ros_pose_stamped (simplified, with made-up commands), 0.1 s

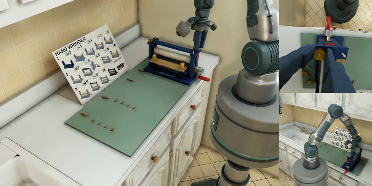R 276 -385 198, 2 5 -100, 53 84 5, 25. Base. Camera 290 936 852, 18 -78 -60, -98 -22 -2
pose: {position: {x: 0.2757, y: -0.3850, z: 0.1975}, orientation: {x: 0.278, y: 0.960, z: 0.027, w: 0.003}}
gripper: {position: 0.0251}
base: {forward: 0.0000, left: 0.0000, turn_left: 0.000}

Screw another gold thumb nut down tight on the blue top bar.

pose: {position: {x: 0.2795, y: -0.3898, z: 0.1977}, orientation: {x: 0.502, y: 0.865, z: 0.024, w: 0.013}}
gripper: {position: 0.0141}
base: {forward: 0.0002, left: 0.0001, turn_left: 0.000}
